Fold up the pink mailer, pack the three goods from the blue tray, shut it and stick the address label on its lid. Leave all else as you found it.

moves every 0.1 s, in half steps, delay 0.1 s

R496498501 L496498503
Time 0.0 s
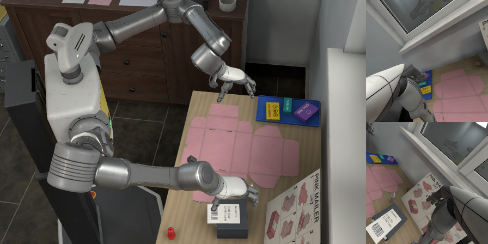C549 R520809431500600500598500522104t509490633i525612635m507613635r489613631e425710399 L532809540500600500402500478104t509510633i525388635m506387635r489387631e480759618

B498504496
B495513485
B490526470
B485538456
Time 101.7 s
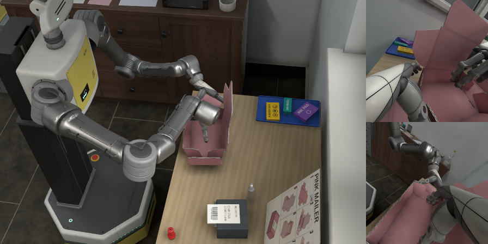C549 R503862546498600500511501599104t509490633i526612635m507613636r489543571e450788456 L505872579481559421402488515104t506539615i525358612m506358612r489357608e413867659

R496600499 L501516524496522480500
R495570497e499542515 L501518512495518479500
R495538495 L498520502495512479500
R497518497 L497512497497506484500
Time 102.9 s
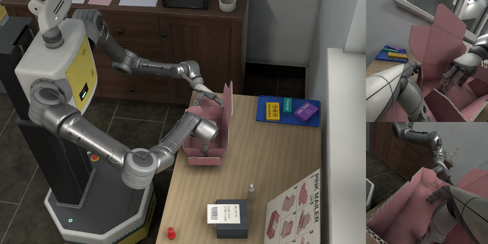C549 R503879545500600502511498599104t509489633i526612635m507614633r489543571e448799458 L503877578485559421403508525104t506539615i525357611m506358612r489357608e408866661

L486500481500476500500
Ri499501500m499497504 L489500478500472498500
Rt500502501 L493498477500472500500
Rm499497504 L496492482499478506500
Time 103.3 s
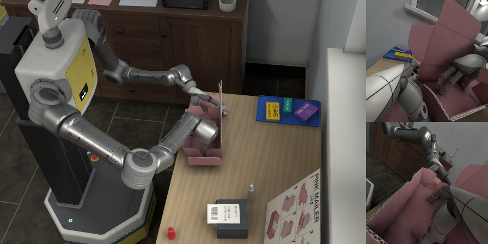C549 R503879545500600503511497599104t509489633i526613635m507614634r489543571e448799458 L501877575498559419401508509104t506539615i524357611m506358612r489357608e399871651

Ri500499500 L499488488499488513500i501502501e500506473
Rm499496503 L502484489500492516500e520500496
Rt500502500 L502484491502494518500i501502501e524498499
L502484491501494516500i501501501e523500491
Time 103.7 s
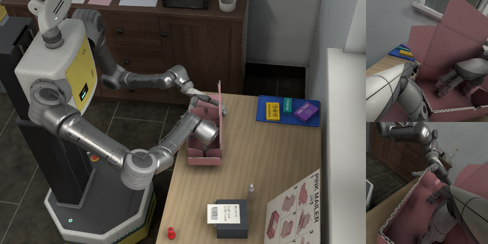C549 R503879545501600503511496599104t509489633i525612635m507613635r489543571e448799457 L501875573499559419400498499104t506539614i524358612m506358612r489357608e398873644

L503482493500492516500e522500487
Rm498496503 L505482493500492518500e526498490
Rt501504501 L505484493501494516500e530496497
L505488493500496510500e525496501
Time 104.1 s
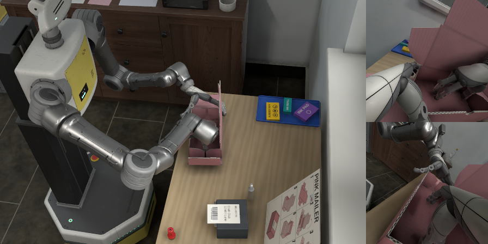C549 R503879545501600503511497599104t509489632i525612635m507613635r489543571e448799457 L501872572497558419401488495104t506540614i525358612m506357612r489357608e401873643

Rt501506501 L505492495501498506500i500499500e516498499
Rm499496502
hold
hold
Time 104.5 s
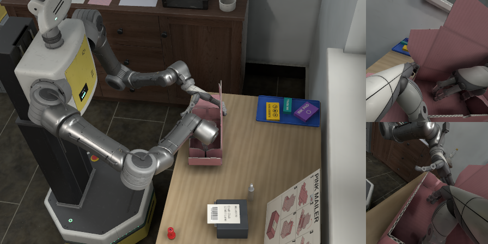C549 R503879545501600503511497599104t509490632i525612635m506614636r489543571e448799457 L502871571496558419401484493104t506540614i525357612m506357612r489357608e403872643

Rm499494502 Li500501500
hold
Rm499493502
hold
hold
Rm500492503
hold
Rm500491503
Li500500501
hold
Rm500490503
hold
Li501501500
Rm499489503
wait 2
Rm500489504
Rm500488504 L504498499498502502500
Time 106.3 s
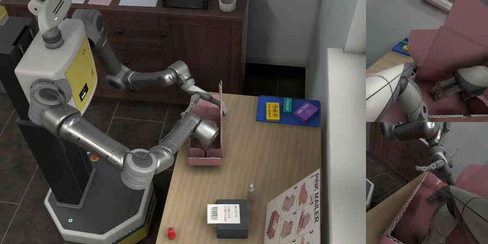C549 R503879545501600503511497599104t509490632i525612635m507614635r489543571e448799458 L502871571496559419402484493104t506540614i525358612m506357612r489357608e403872643

R496522499 L504498499499502504500
R496514501
R498506502
R498498502
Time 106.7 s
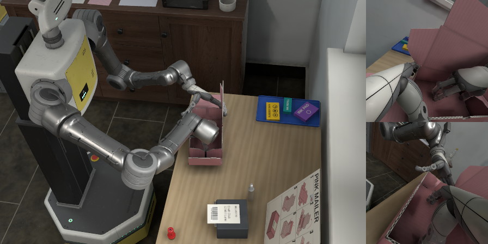C549 R503878546500600503511497599102t509494633i525612635m507611637r489543571e448799458 L502871571495558419402482494104t506540614i525358612m506357612r489357608e404872643

R498480500t500498500m500491501
R498460500t499496500m500493500
R499442504m500503498 Li499500500
R499440504m500509498e511460502
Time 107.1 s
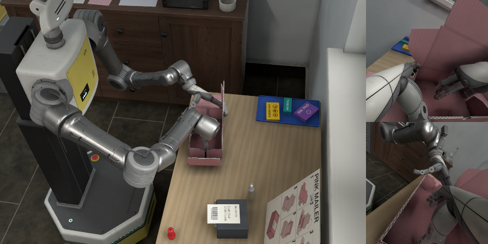C549 R503871546499600500511500599101t509490633i525612635m507604637r489543571e449794457 L502871571494558419402482494104t506539614i525358612m506357612r489357608e405872643

R498458502m500509498 Lt500499500
hold
hold
hold
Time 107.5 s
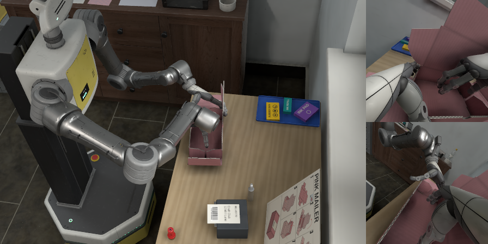C549 R503866546498600500511500599104t509490633i525612635m507613635r489543571e450790457 L502871571494558419402482494104t506539615i525357611m506357612r489357608e405872643

Lt500501500
hold
R498482500
R500444498 Lt500501499
R501408496500502500500 Li500501501
R500394492
